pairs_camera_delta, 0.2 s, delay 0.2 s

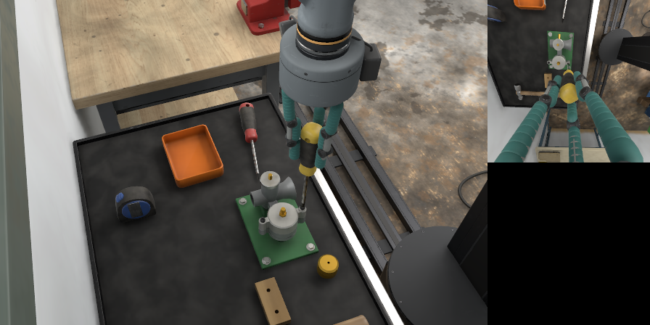R 100 -19 740, 3 62 79, 43 -72 55, 31. Base. Camera 1775, -2 -62 -78

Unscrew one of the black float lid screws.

position x=-1 y=-5 z=-7 rotation rx=+0.6 ry=+9.1 rz=+11.3 grip=-30
